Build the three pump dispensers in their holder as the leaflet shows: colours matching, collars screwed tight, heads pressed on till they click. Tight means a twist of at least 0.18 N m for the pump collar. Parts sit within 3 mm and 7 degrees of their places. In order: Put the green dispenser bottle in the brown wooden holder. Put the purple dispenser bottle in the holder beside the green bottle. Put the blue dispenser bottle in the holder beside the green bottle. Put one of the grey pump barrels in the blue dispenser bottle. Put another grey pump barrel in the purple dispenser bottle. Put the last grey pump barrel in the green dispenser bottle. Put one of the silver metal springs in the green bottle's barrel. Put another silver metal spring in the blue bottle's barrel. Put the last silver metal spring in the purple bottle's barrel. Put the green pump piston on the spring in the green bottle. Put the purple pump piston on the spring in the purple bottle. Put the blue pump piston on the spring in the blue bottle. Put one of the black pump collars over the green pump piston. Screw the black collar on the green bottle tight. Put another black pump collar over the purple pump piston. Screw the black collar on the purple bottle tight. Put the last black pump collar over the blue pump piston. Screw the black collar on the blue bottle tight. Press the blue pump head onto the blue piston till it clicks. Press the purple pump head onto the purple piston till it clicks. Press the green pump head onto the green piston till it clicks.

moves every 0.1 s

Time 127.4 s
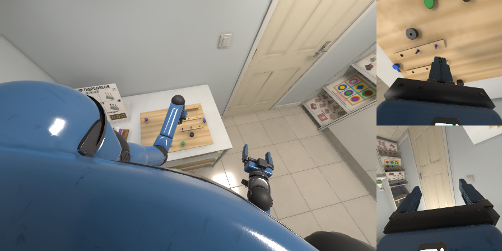C561 R584649298535534587407500537094e535634172 L486698366500600500403500525005e463648290

L447491495500486500500
L446491494499486501500
L446491494499486501500
L446491494500486501500
L447491495500487501500
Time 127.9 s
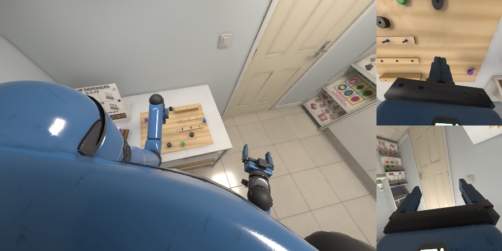C561 R584649298535534587407500537094e535634172 L454693363501600500400501496005e456650285

L447491495500487501500
L447491495500486501500
L446491495500486500500
L446491495499486500500
L446491495499486501500
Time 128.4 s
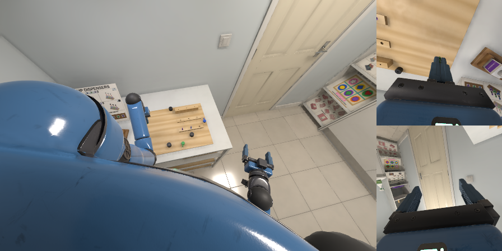C561 R584649298535534587407500537094e535634172 L425688360501600500404501471005e450649286

L447491495500487501500
L447490495500487501500
L447490494500486501500
L447490494500486501500
L446491495500486500500
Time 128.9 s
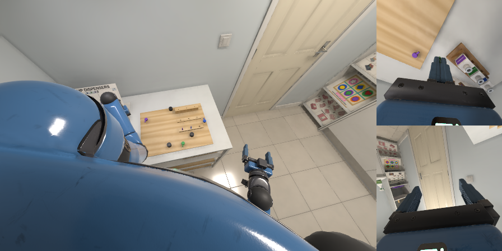C561 R584649298535534587407500537094e535634172 L396683357500600500415501447005e439646292

L447491495500487500500
L447491495500487501500
L447490495500486501500
L448490495500486500500
L448490494500487500500
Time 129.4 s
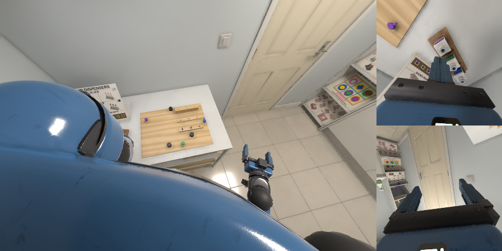C561 R584649298535534587407500537094e535634172 L366678354501600500432501427005e423639299

L448491494500487501500
L454498495500488501500
L462507496500490501500
L478513498500494501500
L493515500
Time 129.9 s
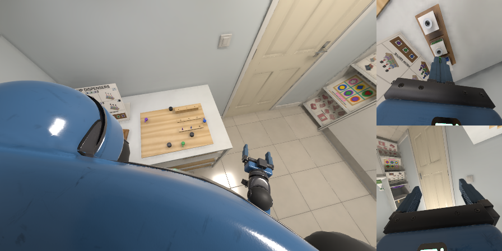C561 R584649298535534587407500537094e535634172 L347680352501600500445500416005e410630303

L501513500
L502508500
L501504500
L500502500
L500501500
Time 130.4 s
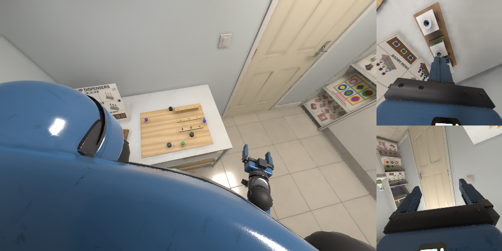C561 R584649298535534587407500537094e535634172 L347684352500600500445500416005e410630303

hold
hold
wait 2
L500505500
L501511500
L501513500
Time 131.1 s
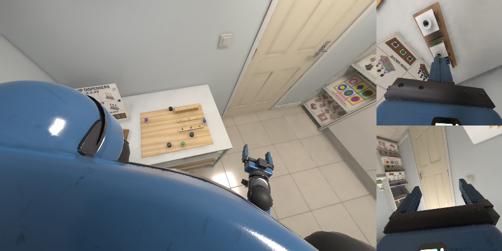C561 R584649298535534587407500537094e535634172 L347685352500600500445500416005e410630303

L500513500
L500510500
L500506500
hold
hold
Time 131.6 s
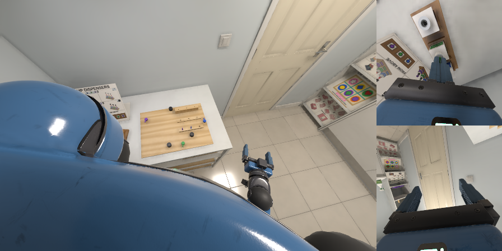C561 R584649298535534587407500537094e535634172 L347691352500600500445500416005e410630302

hold
L500503500
L500505500500500500515
hold
hold
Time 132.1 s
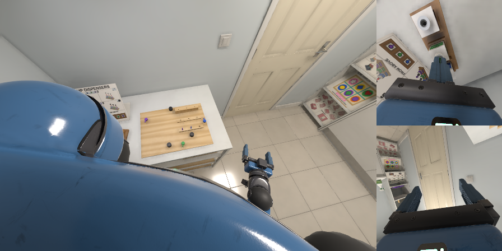C561 R584649298535534587407500537094e535634172 L347692352500600500445500416005e410630302

L500500500
hold
hold
L500497500
L500488500
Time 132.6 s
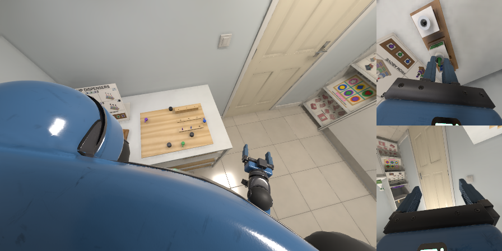C561 R584649298535534587407500537094e535634172 L347691352500600500445500416020e410630302

L502478500
L510472501500503500500
L521474501500506500500
L535488502500509500500
L546504504500512499500
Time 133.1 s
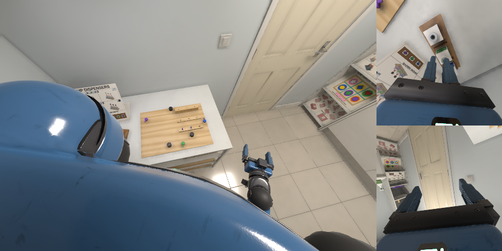C561 R584649298535534587407500537094e535634172 L359681353500600501437500422020e416635301

L551512504499514499500
L551513504499514500503
L551513504500513500500
L550512504500513500500
L550512503500513499500
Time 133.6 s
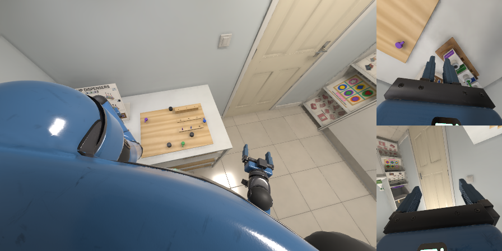C561 R584649298535534587407500537094e535634172 L387688355499600500419499441023e433644294

L550512503500514499500
L550512504500514500500
L550512504500513500500
L550511504500513499500
L550511504500513499500
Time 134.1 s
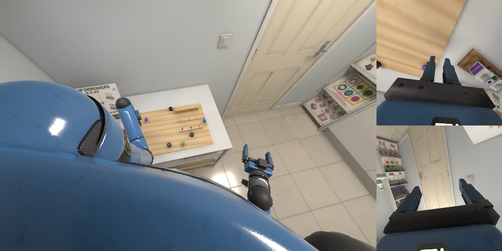C561 R584649298535534587407500537094e535634172 L415694357500600500407500464023e446649286

L550512503500513499500
L550512503500513499500
L550511504500513500500
L550512504500513500500
L550512504501513499500
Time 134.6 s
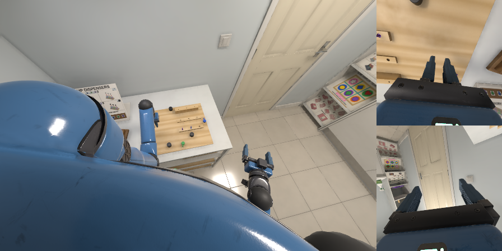C561 R584649298535534587407500537094e535634172 L440700359499600499401499486023e453650281

L550512504500514499500
L549512504500514499500
L549511504500513499500
L550511504500513499500
L550511505500513499500
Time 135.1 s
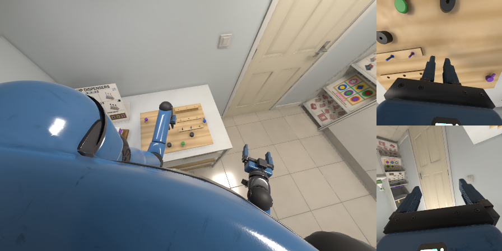C561 R584649298535534587407500537094e535634172 L470708361500600499401500515023e458650282

L547511504500512499500
L542509504501511500500
L531507503501508500500
L519504502500505499500
L510502501500503499500
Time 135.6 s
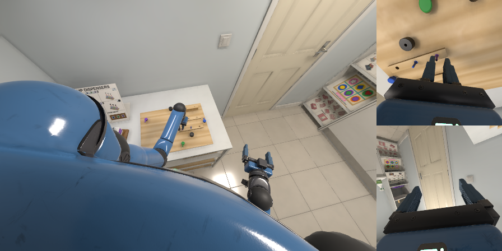C561 R584649298535534587407500537094e535634172 L487712363499600500404499529023e462649287

L506501501500502499500
L503501501
L502500501
hold
hold
hold
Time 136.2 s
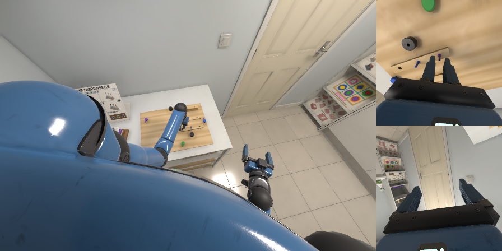C561 R584649298535534587407500537094e535634172 L489712363500600500405500531023e463649287

hold
hold
L500507500
L500514500
L500515499
L500513500
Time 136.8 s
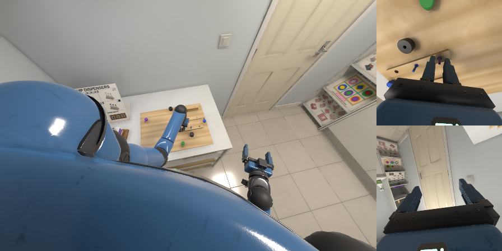C561 R584649298535534587407500537094e535634172 L489717363500600500405500531023e463649288

L500510500
L499506500
hold
hold
L500500499500500500477
hold
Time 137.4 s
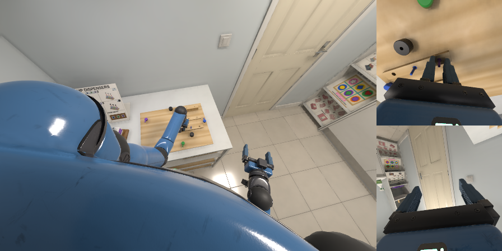C561 R584649298535534587407500537094e535634172 L489720363500600500405500531023e463649288

hold
hold
hold
hold
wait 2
L500487500
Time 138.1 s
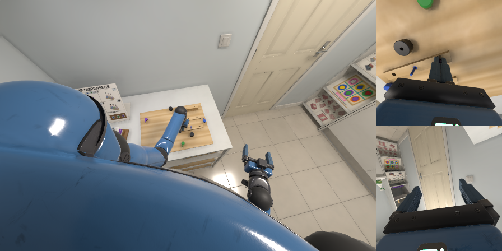C561 R584649298535534587407500537094e535634172 L489720363500600500405500531005e463649288

L497475500
L483473498500496500500
L466476496500491500500
L454481495500489500500
L448486495500487501500
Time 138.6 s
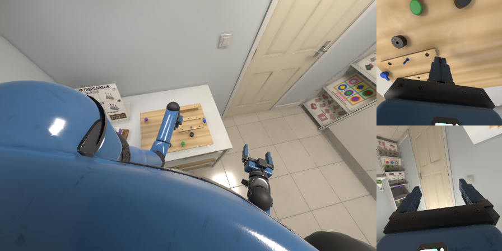C561 R584649298535534587407500537094e535634172 L476707362501600500402501521005e459650283

L446489495499486501500
L447489495499487501500
L447489495500487501500
L446488495500486501500
L446488495500486500500
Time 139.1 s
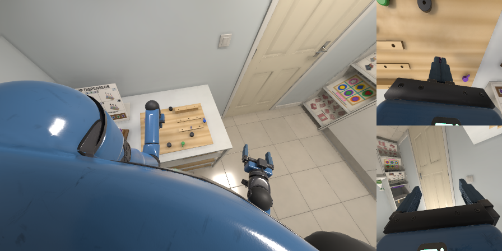C561 R584649298535534587407500537094e535634172 L449701359500600500400500498005e454651280

L446488495500487500500
L446489495500487501500
L446489496500486501500
L446488495499486501500
L445488495499486501500
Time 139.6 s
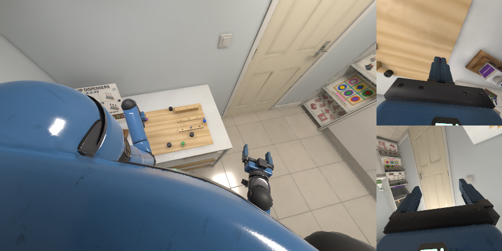C561 R584649298535534587407500537094e535634172 L420695356501600500404501472005e448650284

L446488495500487501500
L446488495500487501500
L446488495500486500500
L447488495500486500500
L448488495500487501500
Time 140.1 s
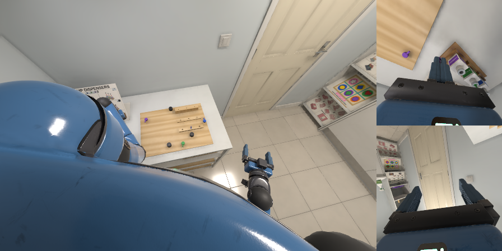C561 R584649298535534587407500537094e535634172 L390689353501600500414501449005e436646292

L452489495500488501500
L464492496500491501500
L476494498500494501500
L486496499500497500500
L493498500500498500500
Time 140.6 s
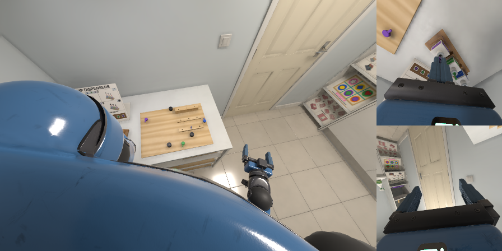C561 R584649298535534587407500537094e535634172 L370684351500600500424500434005e426641296

L497499500
L498499500
hold
hold
hold
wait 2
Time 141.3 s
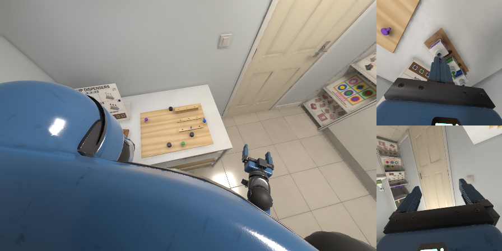C561 R584649298535534587407500537094e535634172 L369684351500600500425500434005e425641296

L500505500
L500511500
L500513499
L500513499
L500510500
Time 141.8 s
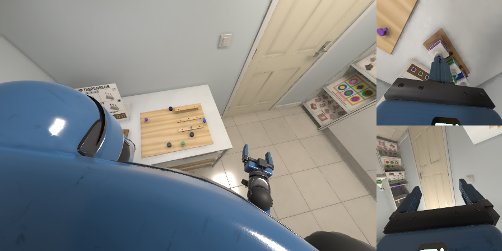C561 R584649298535534587407500537094e535634172 L369689351500600500425500434005e425641296

L500506500
L500503500
hold
hold
hold
L500502500
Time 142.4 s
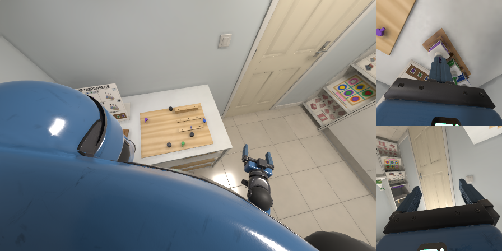C561 R584649298535534587407500537094e535634172 L369691351500600500425500434005e425641296

L500504500500500500515
hold
hold
hold
hold
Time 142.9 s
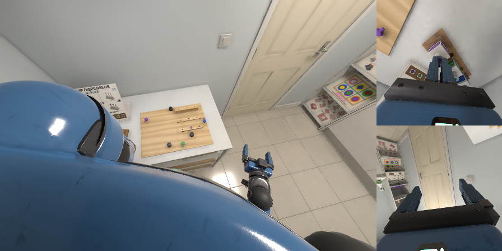C561 R584649298535534587407500537094e535634172 L369692351500600500425500434019e426641296

hold
L500498500
L500488500
L502477500
L512472501500503500500
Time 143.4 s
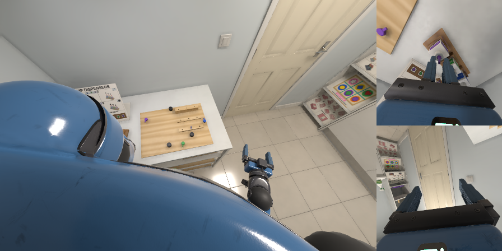C561 R584649298535534587407500537094e535634172 L369689351500600500425500434020e425641296

L524475503500507500500
L537490504501510501500
L548505505502513501500
L553512506502514500500
L552513506501514500503
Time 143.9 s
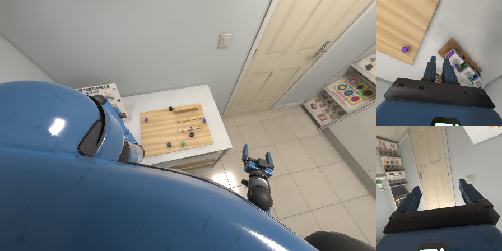C561 R584649298535534587407500537094e535634172 L387683353499600503415500447020e437646291

L552513506501515500500
L552513506502515500500
L552513506502514500500
L552512506502514501504
L552512506502514501500
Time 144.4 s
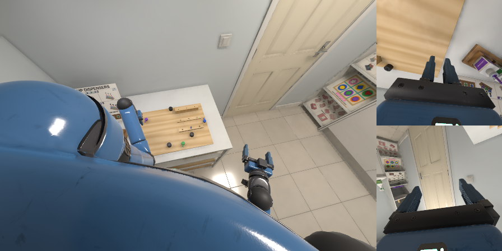C561 R584649298535534587407500537094e535634172 L416690357499600505404500473024e450650282

L552512506502514500500
L552513506502514499500
L552513507502514499500
L552513506502515499500
L552512506502515499500
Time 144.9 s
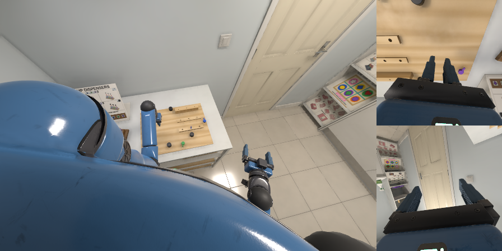C561 R584649298535534587407500537094e535634172 L448697360500600509400500503024e455651276

L553512506502514499500
L553512507502514499500
L553512507502514498500
L553513507502514498500
L553513507502514499500
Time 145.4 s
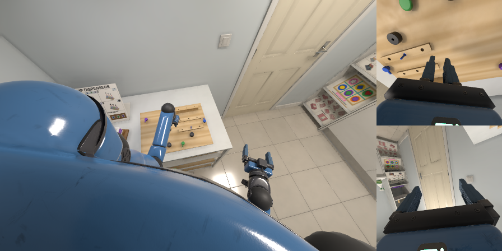C561 R584649298535534587407500537094e535634172 L477704364504599512404500529024e458651278

L552512506502514499500
L550511506502514499500
L546510506502513499500
L535507505502510499500
L523505503501506499500
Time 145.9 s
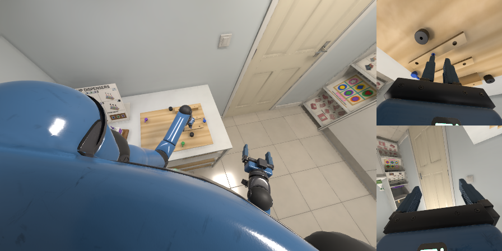C561 R584649298535534587407500537094e535634172 L502710366508599514414499552024e464649285

L513503502501503499500
L507501502501502499500
L503500501
L502500501
hold
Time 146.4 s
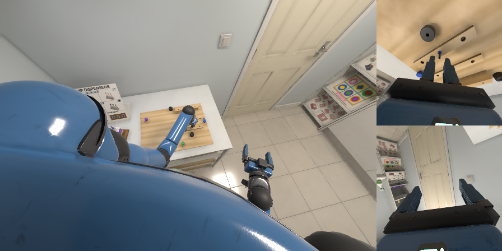C561 R584649298535534587407500537094e535634172 L506711367509598515416500555024e466649287

hold
hold
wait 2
L500507500
L500514500
L500515500
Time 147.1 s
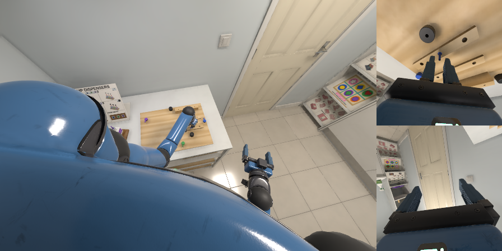C561 R584649298535534587407500537094e535634172 L506715367509598515416500555024e466649287

L500513500
L500509500
L500505500
L500502499
hold
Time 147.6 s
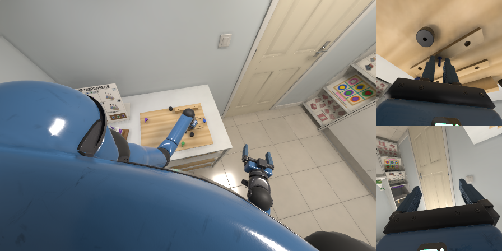C561 R584649298535534587407500537094e535634172 L506719367509598515416500555024e466648287

L500500500500501500476
hold
hold
hold
hold
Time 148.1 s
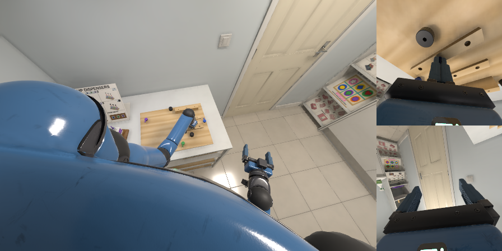C561 R584649298535534587407500537094e535634172 L506719367509598515417500555005e466648288

hold
hold
hold
L500487500
L497476500500499500500
L482474502499496500500
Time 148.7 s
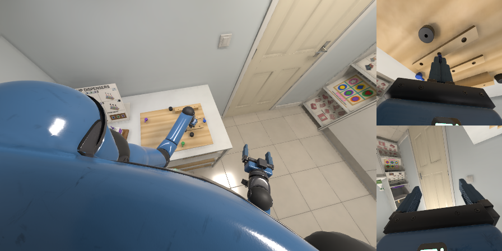C561 R584649298535534587407500537094e535634172 L505712367509598515416500554005e466649287

L466477505499492500500
L455483508500490500500
L449489508500489500500
L447491508500488501500
L447492508500488501500
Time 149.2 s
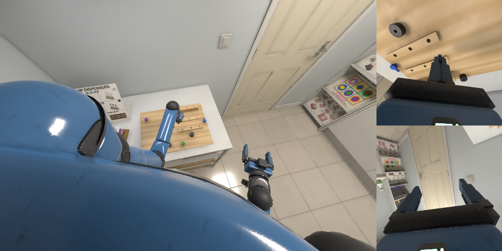C561 R584649298535534587407500537094e535634172 L479704371507598516407500536005e460650284

L446491508500488501500
L446491507500487501500
L447490506500487500500
L446490505500488500500
L446491505500488501500
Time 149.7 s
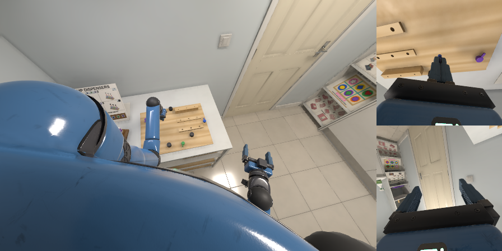C561 R584649298535534587407500537094e535634172 L449699375503598517401501513005e455650285

L446491504500487501500
L447490503500487501500
L447490502500487501500
L446489500500487501500
L446490498500487500500
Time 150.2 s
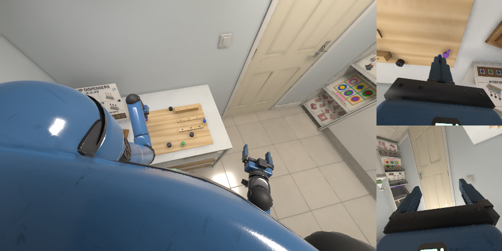C561 R584649298535534587407500537094e535634172 L419694376498598517401500488005e448648290

L446490498500487500500
L447490496500487501500
L447489494499486501500
L447489493500486501500
L447489491500486500500
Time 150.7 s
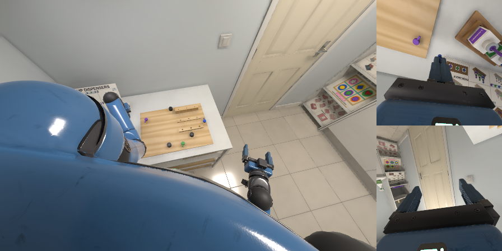C561 R584649298535534587407500537094e535634172 L390689373494598516407500463005e437644296

L448489489500486500500
L448489488500486501500
L448489487500486501500
L448489486500486500500
L449489485500486500500
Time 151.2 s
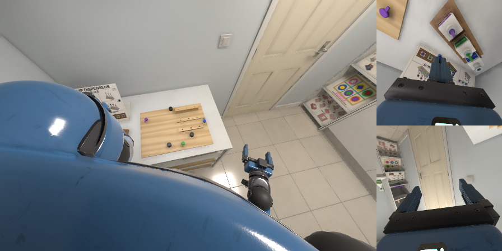C561 R584649298535534587407500537094e535634172 L361683366490599514420501440005e423638301

L449489484500486501500
L449488482499486501500
L450488481500486501500
L451490482500486500500
L456497483500488500500
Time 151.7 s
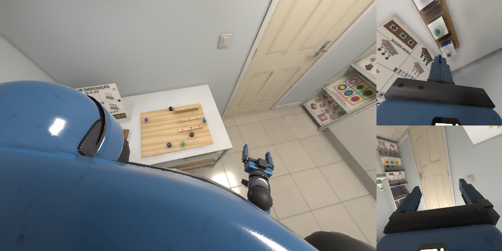C561 R584649298535534587407500537094e535634172 L333677356487599510439500421005e407628303

L463504486500490501500
L479512492500494501500
L494515498
L500513500
L501508500
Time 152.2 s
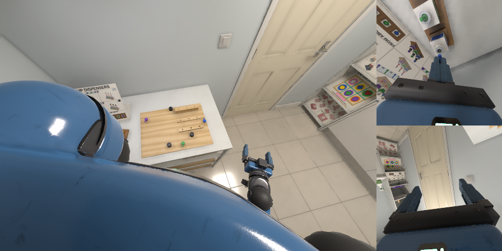C561 R584649298535534587407500537094e535634172 L325684353485598509445500416005e400623303

L501504500
hold
L500501500
hold
hold
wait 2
